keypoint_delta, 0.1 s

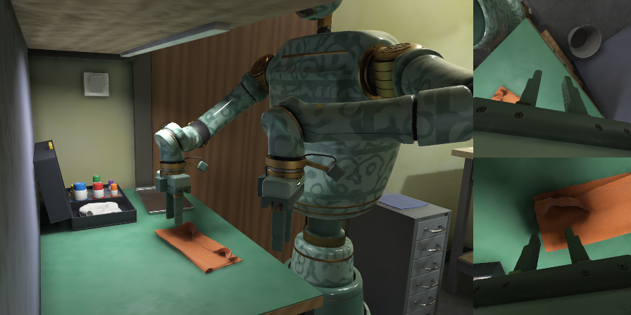R -160 355 942, 3 100 -4, 59 -4 -80, 40. L 88 270 618, 0 100 0, -39 0 -92, 34. Base. Camera 404, 1 19 98, 100 -3 0

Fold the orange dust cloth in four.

R500516505 B500500500
